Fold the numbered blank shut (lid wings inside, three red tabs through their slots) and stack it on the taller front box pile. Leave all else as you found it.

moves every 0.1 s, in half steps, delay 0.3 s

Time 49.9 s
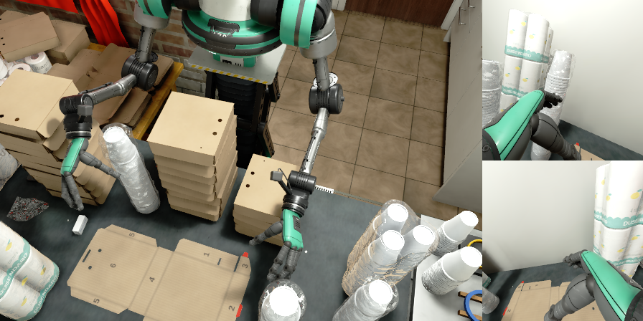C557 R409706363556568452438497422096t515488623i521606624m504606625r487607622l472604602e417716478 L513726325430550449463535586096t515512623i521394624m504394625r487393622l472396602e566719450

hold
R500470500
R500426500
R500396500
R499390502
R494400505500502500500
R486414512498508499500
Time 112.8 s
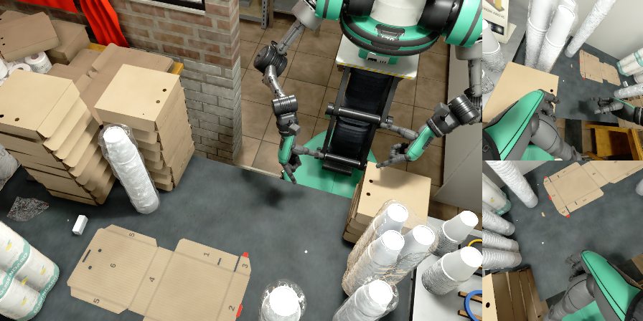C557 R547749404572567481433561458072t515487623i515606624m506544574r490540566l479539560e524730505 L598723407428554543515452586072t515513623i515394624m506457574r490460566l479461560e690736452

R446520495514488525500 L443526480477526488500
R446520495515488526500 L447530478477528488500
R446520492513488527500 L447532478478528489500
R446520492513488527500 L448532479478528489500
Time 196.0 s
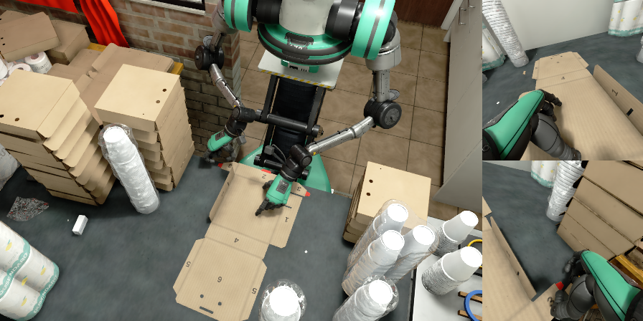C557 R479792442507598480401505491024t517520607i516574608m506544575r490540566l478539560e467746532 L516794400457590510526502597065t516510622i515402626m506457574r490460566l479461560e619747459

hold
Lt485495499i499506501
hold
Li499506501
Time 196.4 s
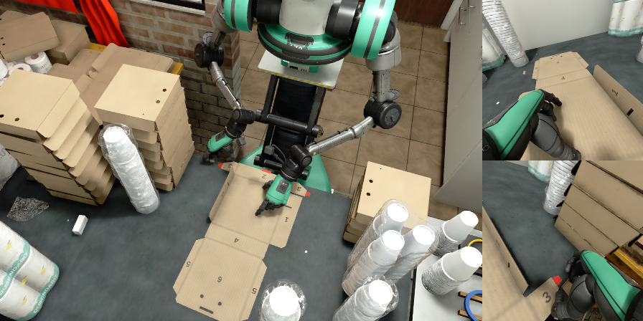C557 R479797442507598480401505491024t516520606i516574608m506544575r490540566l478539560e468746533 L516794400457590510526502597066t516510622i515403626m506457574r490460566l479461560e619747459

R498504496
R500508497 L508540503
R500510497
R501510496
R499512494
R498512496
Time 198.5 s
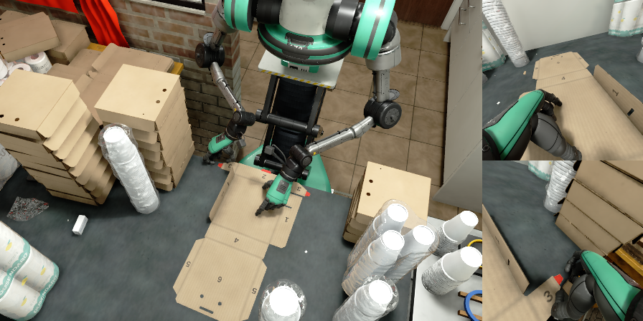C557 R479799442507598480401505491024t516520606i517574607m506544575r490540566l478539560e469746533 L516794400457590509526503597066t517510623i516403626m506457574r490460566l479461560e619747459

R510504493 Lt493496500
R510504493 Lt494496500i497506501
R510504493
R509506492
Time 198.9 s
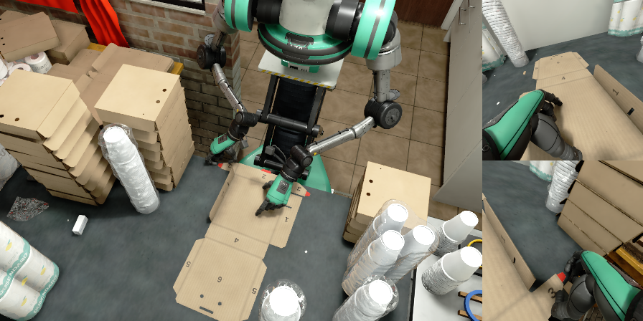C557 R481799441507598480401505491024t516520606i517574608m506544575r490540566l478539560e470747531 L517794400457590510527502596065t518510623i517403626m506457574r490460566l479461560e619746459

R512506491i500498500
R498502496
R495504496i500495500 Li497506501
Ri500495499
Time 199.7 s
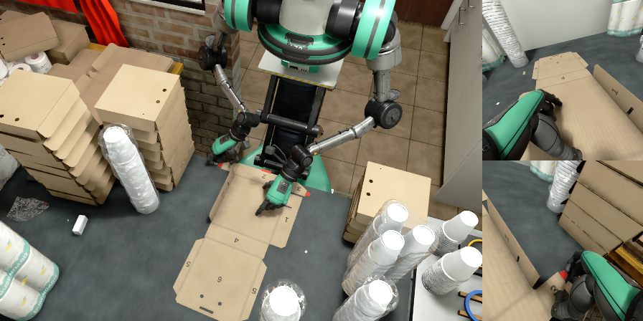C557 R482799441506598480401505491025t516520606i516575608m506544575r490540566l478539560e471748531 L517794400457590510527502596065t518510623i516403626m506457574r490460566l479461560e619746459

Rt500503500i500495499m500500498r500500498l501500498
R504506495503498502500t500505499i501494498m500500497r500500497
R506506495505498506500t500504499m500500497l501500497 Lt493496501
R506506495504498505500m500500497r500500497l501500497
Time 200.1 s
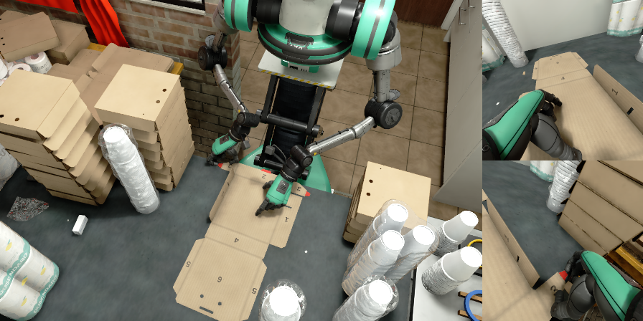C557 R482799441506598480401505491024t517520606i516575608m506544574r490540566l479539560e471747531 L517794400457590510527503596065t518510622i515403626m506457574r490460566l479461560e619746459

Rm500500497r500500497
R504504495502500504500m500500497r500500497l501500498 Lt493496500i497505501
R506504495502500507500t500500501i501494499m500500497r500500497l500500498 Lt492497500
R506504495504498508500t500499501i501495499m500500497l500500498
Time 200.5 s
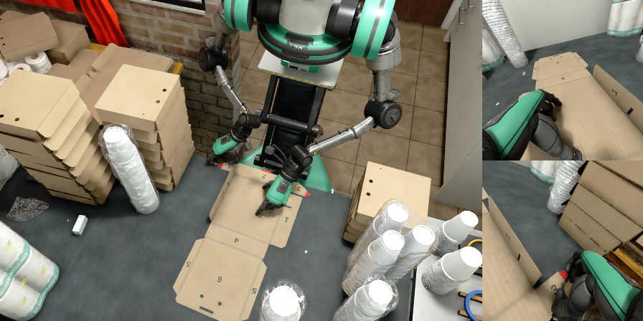C557 R482799441503598482400502491021t517523605i516576608m506544570r490540562l479539556e472748530 L516794400457590510527503596065t517510623i515403626m506457574r490460566l479461560e619746458

R506504495504498508500i501495499m500500497r500501498l500501498 Lt492496500
R505502494506500509500t500498501i501496499l500501499
R505502494506500509500t500497501m501500500r499502500l500501500 Lt492497500i497504500
R506502495504498508500m500500502r499501501l500500501 Lt492496500i497504500
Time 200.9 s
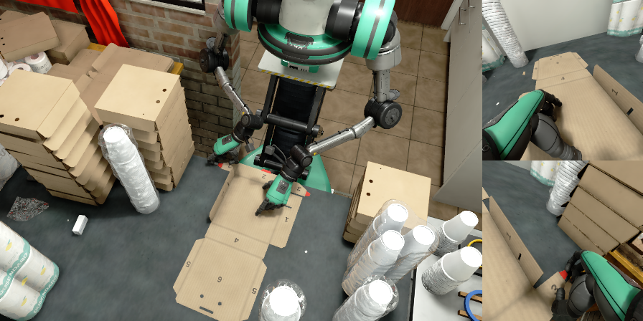C557 R482799441498599484400497491021t517524605i516576608m506544566r490540559l479539553e473748528 L516794400457590510527503596065t517510623i515403626m506457574r490460566l479461560e619746459

R506502495504498508500r500500502l500500502 Li497503500
R506502495504500508500m500500502 Lt492497500
R506502495504500508500t500499501i501495499
R506502495504498508500
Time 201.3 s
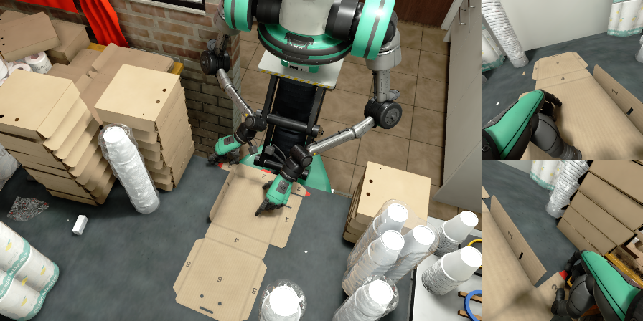C557 R483799441492599487401491490022t517523605i516577608m506544567r490541560l478540554e474749526 L516794400457590510527502596065t517510623i515403626m506457574r490460566l479461560e619746459

R506502495504498508500t500500501i501494498m500500499r500501499l500500499
R508502493504500508500t500501500i501492497m500500498r500501498
R509500492502500507500t500505499i501488496l500501498 Li498503500
R504496495499498494500m500500497r499501498
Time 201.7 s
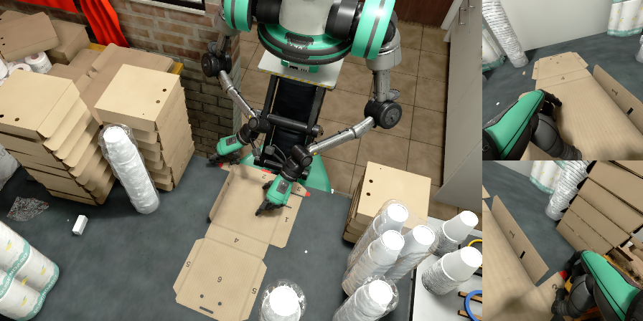C557 R483798441486598489402485490022t517523605i516577608m507544568r490541560l478540555e475749524 L516794400457590510527502596065t517510623i515403626m506457574r490460566l479461560e619746459

R494490501494498478500t500500501i501493499m500501498r499501498l500501498
R484494505492500474500t500493502i500502502m500500506r500499504l500499503
R474498505493500482500m500501507
R480506503497500490500i499505501m500500506e480490517 Li497504501
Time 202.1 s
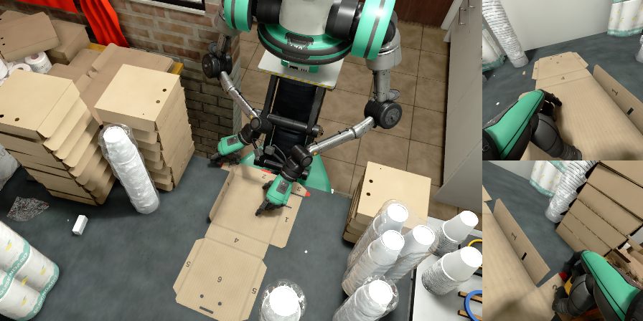C557 R484797441490599488401489490014t517527605i518567605m507544565r490543558l478541553e475749525 L517794400457590510527502596065t518510623i516403626m506457574r490460566l479461560e619746459

Rm500500504r500500502l500500502 Lt491497500
Rr500500502
Rr500500502l501500502 Lt491497499
Rr500500502 Lt490497499
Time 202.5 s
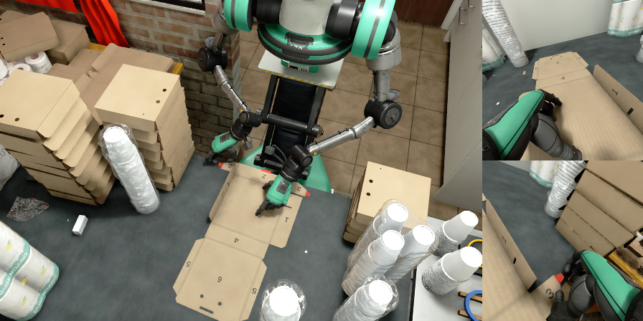C557 R480797442499599484401498490024t517520607i516574607m507544572r490541563l478540556e471747529 L517794400457590510527502596065t517510623i516403626m506457574r490460566l479461560e619746459

R498504496500500497500 Lt490496500i497503500
R495512496498500493500r500499501l500500501 Li497502500
R495518496496502489500r500499501l500499501 Lt491496501
R498514496498502493500 Lt491496500
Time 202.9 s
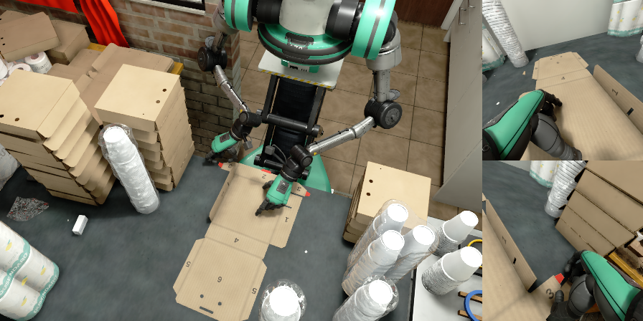C557 R481797442500599484400498490024t517520607i516574607m507544574r490541565l479540558e471747530 L516794400457590510527502596065t517510623i516403626m506457574r490460566l479461560e619746459

R501508496500500500500 Li497501500
R504504495 Li497500499
R501504496502500501500
Li497500499
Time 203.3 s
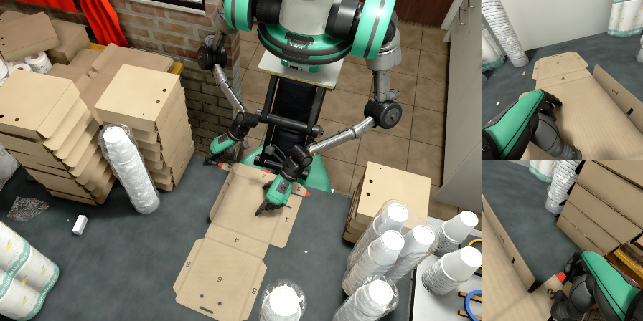C557 R480799442504598482400502491024t517520606i516574607m507544574r490540566l478539559e471747531 L516794400457590510527502596065t517510623i515403626m506457574r490460566l479461560e619746459

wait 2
Li497502500
R502504494t499499500
R506504492 Lt492497500i497503501
R509504492 Li497504501
R509504492
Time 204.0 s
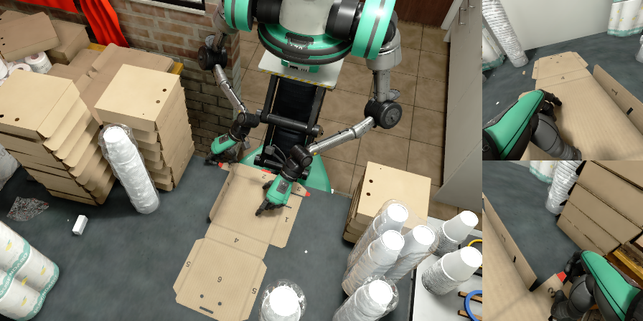C557 R481799441503598482400502491024t517520606i516574607m507544574r490540566l478539559e471747531 L516794400457590510527502596065t517509623i515402625m506457574r490460566l479461560e619746459

R508504493
R508504493 Li497503500
Rt501498501 Li497502500
Ri500499500
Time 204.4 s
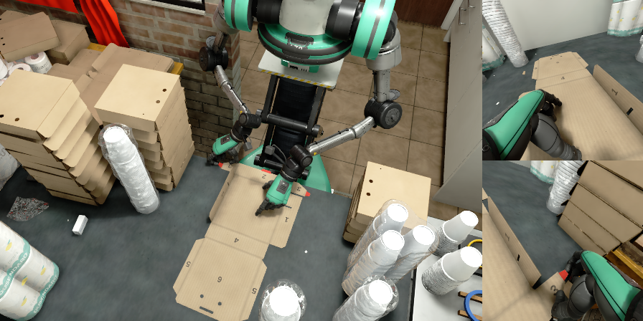C557 R483799441503598482400502491024t516520606i516575607m507544574r490540566l478539559e472748530 L516794400457590510527502596065t517509623i515403626m506457574r490460566l479461560e619746459

R501504496
hold
Li497502500
Li497501500
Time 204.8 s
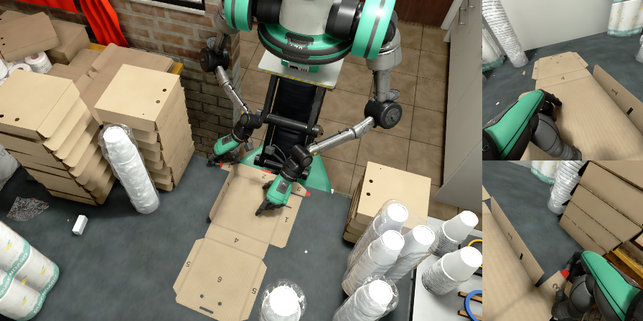C557 R483799440503598482400502491024t516520606i516574607m507544574r490540566l478539559e473748529 L516794400457590510527502596065t517509623i515402626m506457574r490460566l479461560e619746459

Ri500499500
Rt501499501
R501502496502500501500i500499501 Lt491498499i497500499
R501502496504500508500
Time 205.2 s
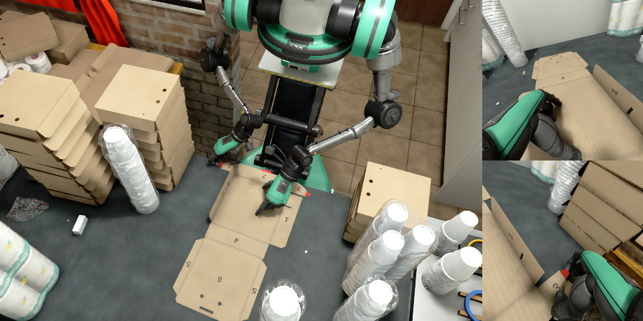C557 R484799440503598482400502491024t516520606i516574607m507544574r490540566l478539559e473748529 L516794400457590510527502596065t517509623i515402626m506457574r490460566l479461560e619746459

R502500494506500512500 Li497499499
R506500492505500514500
R509498492506500512500 Li497500500
R512498491504500508500i500499499 Lt492498500i497501500
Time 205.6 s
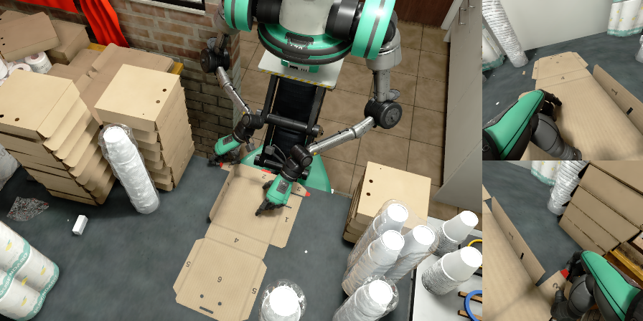C557 R484799440499599484400497491024t517520606i516574608m507544574r490540566l478539559e474749528 L516794400457590510527502596065t517509623i515402625m506457574r490460566l479461560e619746459

R510496490
R510496490500500497500
R513496489498500493500t499501500
R512498491495500486500
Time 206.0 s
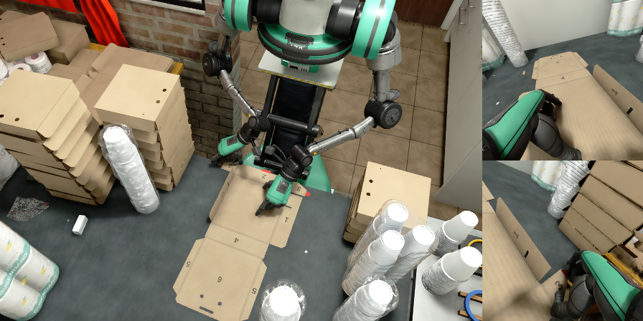C557 R486798440493599486401491491025t517519607i516574608m507544574r490540566l478539559e476750525 L516794400457590510527502596065t517510623i515402626m506457574r490460566l479461560e619746459

R509500492495500484500i500499499
R505506494495500484500
R501508496496500489500e491496508
R498506496498500493500
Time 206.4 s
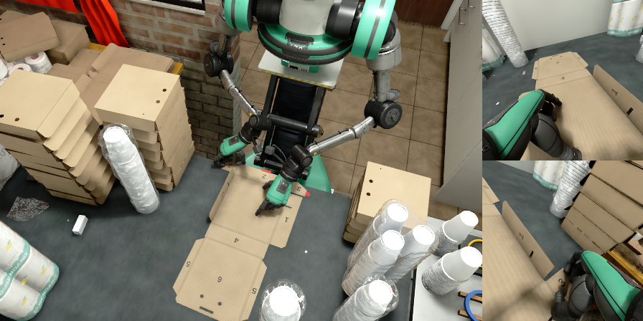C557 R489797438501599483400499491023t516520607i517573607m507544574r490540566l478539559e477750526 L516794400457590510527502596065t517510623i515402626m506457574r490460566l479461560e619746459

R498504496i500501501
hold
hold
hold
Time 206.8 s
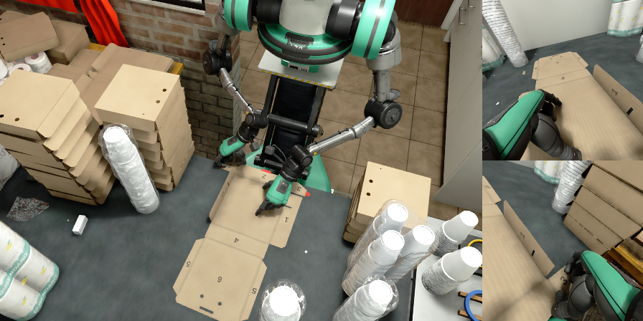C557 R489798438507598481401505491023t516520607i517573607m507544574r490540566l478539559e475749527 L516794400457590510527502596065t517510623i515402626m506457574r490460566l479461560e619746459

Ri500501500
R498506496
R498508496
R498510496
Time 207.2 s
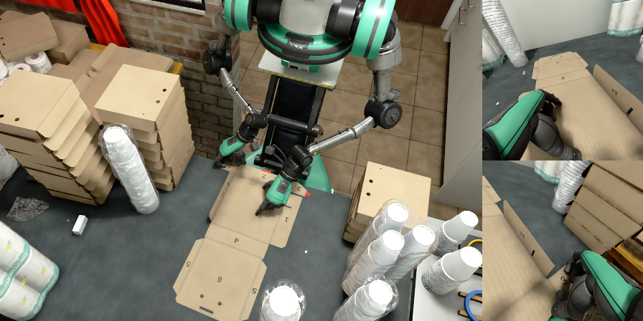C557 R489798438507598481401505491023t516520607i517573607m507544574r490540566l478539559e476749527 L516794400457590510527502596065t517510623i515402626m506457574r490460566l479461560e619746459

R498510496i499501501
hold
R501508496
hold
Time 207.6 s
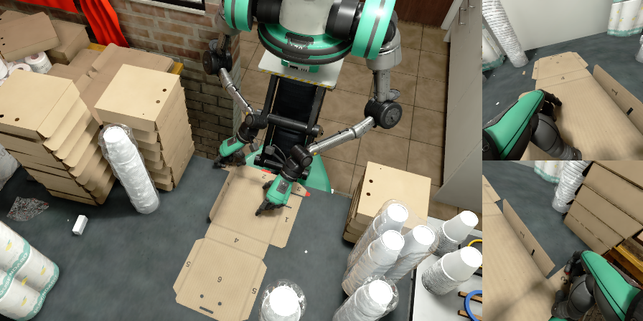C557 R489799438506598481401505491023t516520607i517573606m507544574r490540566l478539559e476749527 L516794400457590510527502596065t517510623i515402626m506457574r490460566l479461560e619746459

Li498501500
hold
Ri499502503
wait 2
R500500497i499502503
R500486497 Li497502500
R491458498i499502502
R486438499i500500499
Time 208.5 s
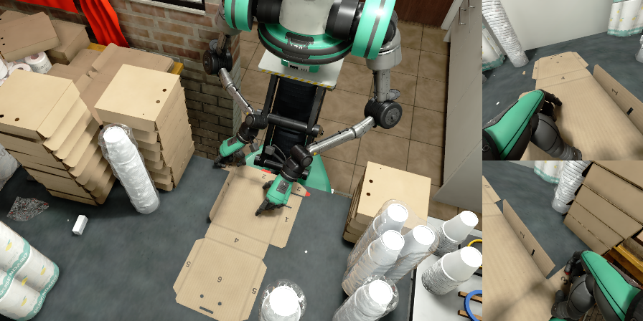C557 R489798438506598481401504491024t516520607i516574608m507544574r490540566l478539559e476749527 L517794400457590510527502596065t517509623i516402626m506457574r490460566l479461560e619746459

R488456499i500499498
R494484498
Ri500499499
hold
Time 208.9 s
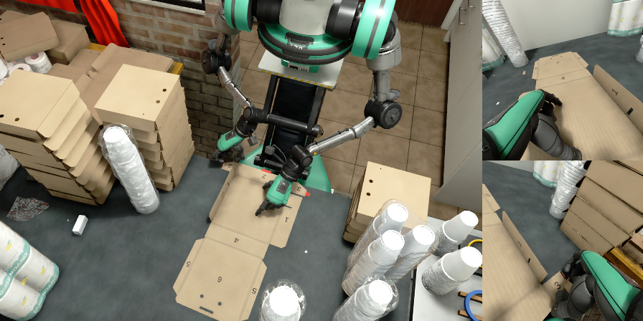C557 R488788439507598481401505491024t516520607i516575609m507544574r490540566l478539559e474749528 L517794400457590510527502596065t517510623i516402626m506457574r490460566l479461560e619746459

hold
hold
hold
hold
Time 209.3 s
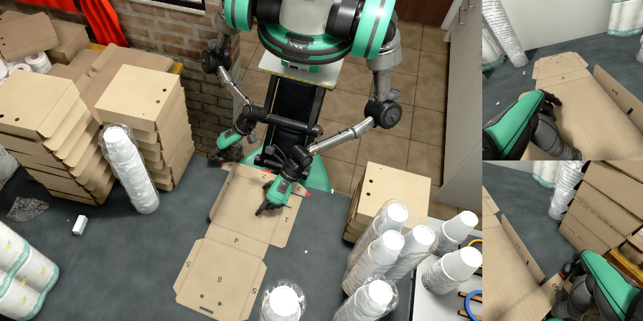C557 R487788439507598481401505491024t516520607i516574608m507544574r490540566l478539559e474749528 L517794400457590510527502596065t517510623i516403626m506457574r490460566l479461560e619746459

hold
hold
hold
Li496502500
hold
hold
hold
Li497502500
hold
hold
hold
hold
Lt493497500i497501500
hold
hold
hold
hold
Li497500499
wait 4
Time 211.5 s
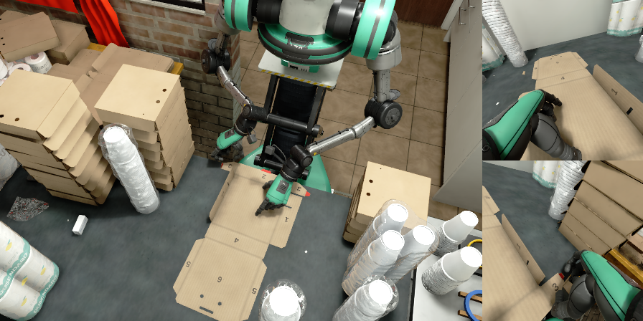C557 R487788439507598481401505491024t516520607i516574608m507544574r490540566l478539559e474749528 L516794400457590510527502596065t517509623i515402626m506457574r490460566l479461560e619746459

Li497502500
hold
Li497503501
Li497504501
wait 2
Li497503500
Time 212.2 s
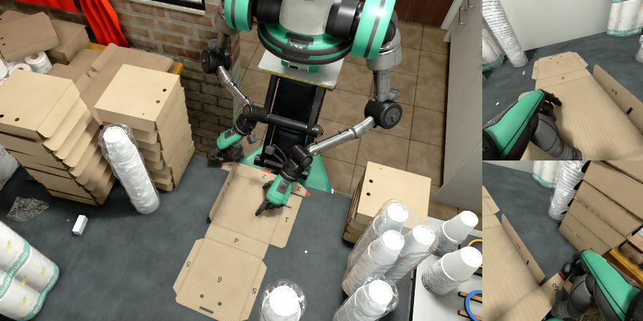C557 R487788439507598481401505491024t516520607i516574608m507544574r490540566l478539559e474749528 L516794400457590510527502596065t517509623i515402626m506457574r490460566l479461560e619746459

Li497502500
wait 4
R501492498496494499500t500498500i500502500 L504532501i497501500
R500482503490488497500t500496500i500503500 L503524500502498497500
R499478504485486497500i500503500 L501516498
R499478504485486497500e469482532 L501506498501500498500i498500499
R501478506485486497500t499497502i499503502e467480531 L501488498500500500500
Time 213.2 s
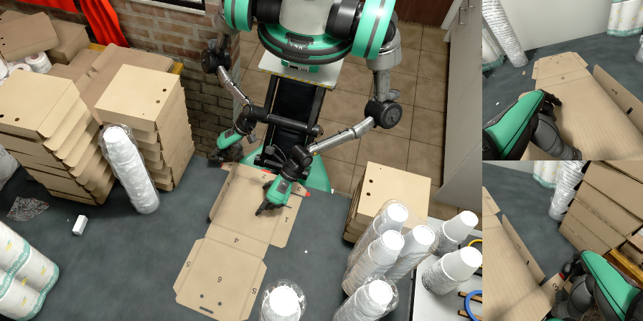C557 R488787439507597479401505488025t516519607i516575608m507544574r490540566l478539559e472748530 L516794400457590510527502596065t517509623i515402626m506457574r490460566l479461560e619746459

R502476507485486497500t499498501i499502501 L502466497i499499499
R504478505486486495500t499496504i499504505 L501448496499500502500t500502500i501494499
R502480504486486495500t500497504 L504442498499498502500t503498502i501499501
R503484500485486497500t500496506i500504506 L508446496502492501500t504503501i502496500
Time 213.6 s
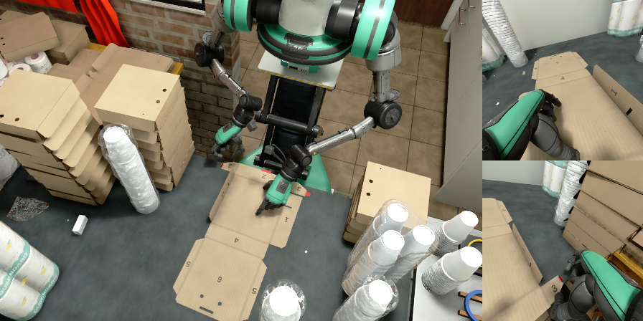C557 R488782440513594469403505477031t516515608i516579609m507544574r490540566l478539559e466744537 L516793400457590510527502596063t511507623i513403625m506457574r490460566l479461560e620746458

R505486494487484498500i500502503 L514454495503484500500t503499501i501501500
R507490488493482500500t500497505i500503505 L516472495503478500500i501500500
R507492483497482500500t500498503i500502503 L519488494504474501500t501496500i500502500
R511494476500480500500t500497505i500504505 L522498494506474499500t501496501
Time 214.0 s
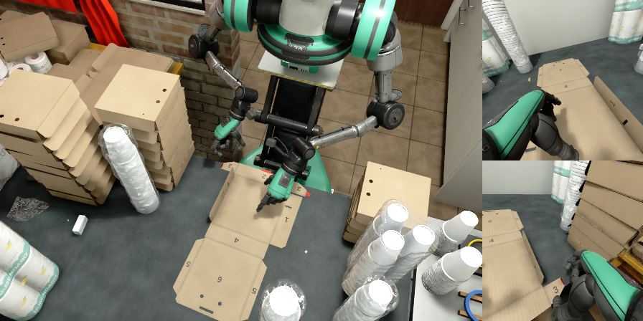C557 R489778440519590461406505467037t515511613i515583615m507544574r490540566l478539559e461740542 L518781399456589508523502597066t514509624i515398625m506457574r490460566l479461560e621746458

R511498471500480500500t500498503i500502503 L523500492504474498500t500489502i500507501m500500498r500499498l500500498e498506513
R513500469499480502500t500496506i500502506 L522504494503474500500t500497500i500499499m501500500r500499500l501500500
R513500469499480502500t500498503i500501503 L522504494503474500500t500498499i500496498
R511500468499480502500t499496503i500503503 L523502492503472500500t500500499m500500501r500500501l500500501
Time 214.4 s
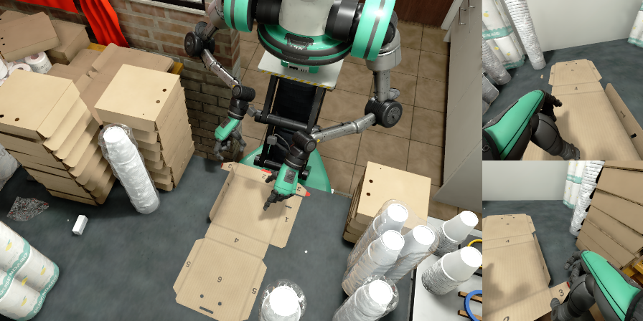C557 R491776436524590463412504453043t515507619i515588620m507544574r490540566l478539559e458739539 L522778398455589503504499600059t515505625i515405627m506457574r490460566l479461560e620747462

R511500468500480500500t500499501i500502501 L523502492503472500500t500497500i500497498
R513500469500480500500t500495501i500504501 L522502494504474501500t500498500i500502498
R513500469499480502500t502498501i500501501 L522502494506474499500t500491501i500501500m500500499r500500498l500500499
R511500468499478502500t500495501i500504501e487494471 L523502492504474498500t500499500i500492498m500499500r500500499l501500500
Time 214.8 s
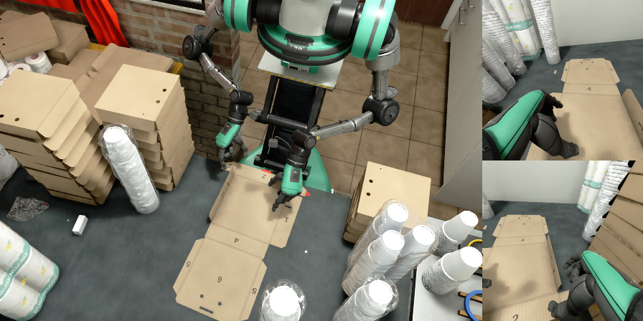C557 R494776429528590466419503441048t515504623i515591625m507544574r490540566l478539559e457739534 L527779396455589496484497599053t515500624i515407627m506457574r490460566l479461560e618749466

R511500468499478502500t499499500i500501500 L523502492504474498500t500498498i500496499m500500501
R511498468499480502500t499495500i500504500 L520502493503472500500t500499495i500504497m500500501r500500501
R513500469500480500500t500496500i500504500 L520502493503472500500t500496493i500509495
R513500469500480500500t500495500i500505500 L522502494503474500500t500497493i500509489e486502505
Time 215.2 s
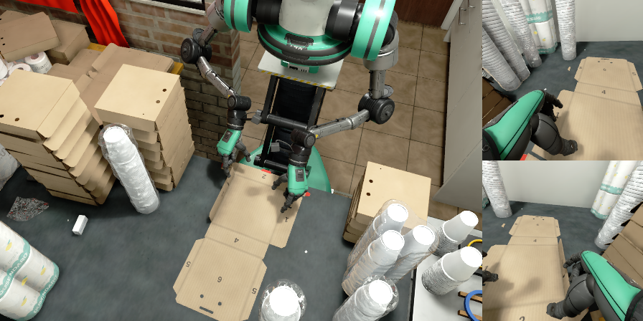C557 R496776423532590470429502429055t515499625i515595626m507544574r490540566l478539559e455739528 L532779394456589490466494594050t515495625i515404626m506456574r490460565l479461559e615750469

R513498469499480502500 L522502494506474499500t500495491i500506489e489502502
R512498467499480502500t500497500i500503500 L523502492506474499500t500495491i500504492
R511500468502480501500t500496499i500503499 L523502492503474500500t500494491i500504492
R513500469500480500500i500503499 L522502494503474500500t501495494i501505494
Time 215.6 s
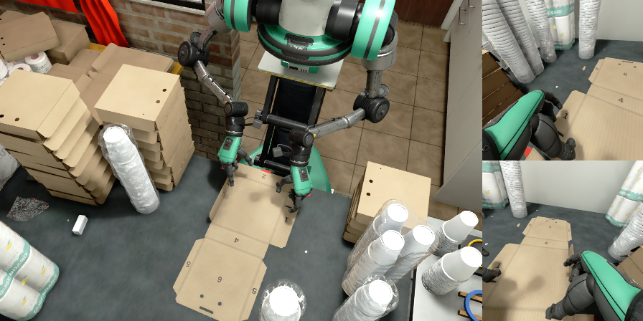C557 R499776416536590475440502420063t515494624i515600625m507544574r490540566l478539559e454738522 L536779393459590484448492585040t515491617i515416618m506456575r490460566l479461560e612751470

R513500469499480502500t500498499i500503499 L520502493504472498500t501495497i501505496e489498492
R513500469499480502500t500497499i500504498 L520502493504472498500t501495499i501505499e497494478
R513498469499482502500i501504499 L520502493503476500500t500497499i500502499m500500499e503494475
R507498480500488500500 L514502495503484500500t500492499i501507498m500500497r500500498l500500498e503498485
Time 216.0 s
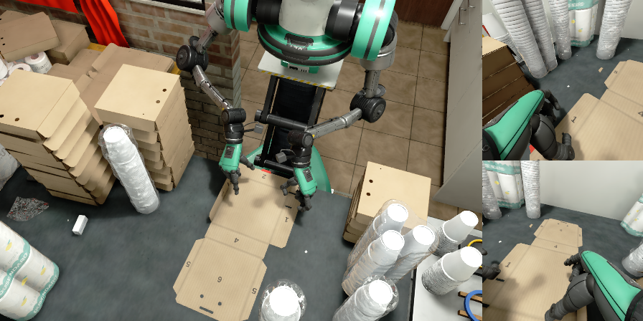C557 R502776410538590481453501412067t515491624i515601625m507544574r490540566l478539559e454737516 L541780391462590479433489573030t516484607i516422608m506456575r490460566l479461560e609751471

Lt499500500i500502500m500500499r500501500l499500500
L500498500t500497499i500505499m500500499r500500498l500500499
Lt500503500i499498501m500500502r500500501l500500501
R500500500
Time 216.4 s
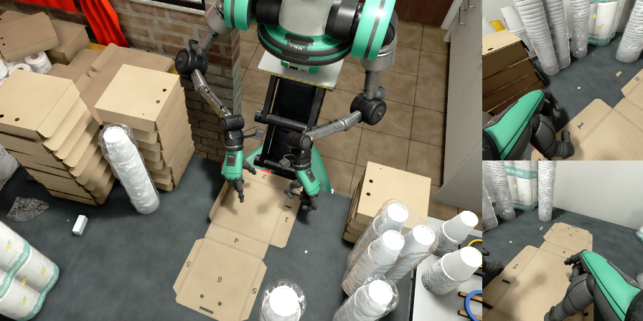C557 R504776405539591485463501407071t515488623i515605624m507544574r490540566l478539559e454736511 L545780389466591475422488562021t516478606i517428607m506456573r490460565l479461559e609751467

hold
Li500499500
L501500498
hold
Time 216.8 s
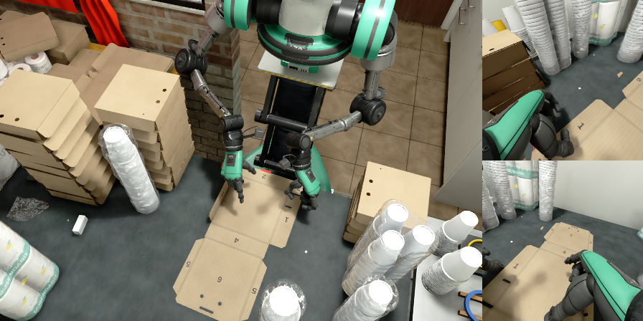C557 R504776405539591485463500407072t515488623i516605624m507544574r490540566l478539559e454736511 L545780390466591475422488562023t516479606i516427608m506456574r490460566l478461559e609751467

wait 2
R503532500 L503508500504502498500
R504562498 L503516500508506493500
R504572498 L503520500509506492500
R502560497499500502500 L503520500509506492500
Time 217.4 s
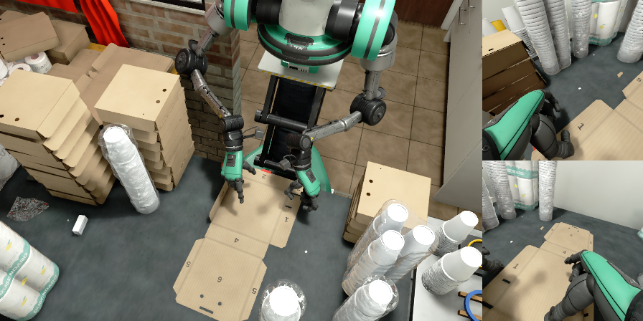C557 R504776405539591484463500407072t515488623i516605624m507544574r490540566l478539559e454737511 L545780389466591475423488562024t516480606i517426607m506456574r490460566l478461560e609751467

R501548498 L503520500509506492500
R502536501 L501518498508506493500
R502520501 L501512498505504496500
hold
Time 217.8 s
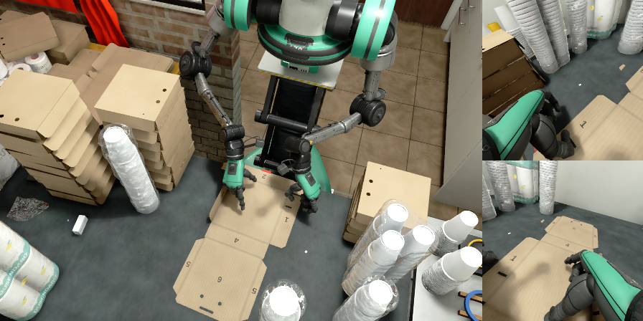C557 R505790404539591485463500407072t515488623i516605624m507544574r490540566l478539559e458740512 L546785389471594483425489565024t516480606i517426607m506456574r490460566l478461560e609750465

hold
hold
hold
hold
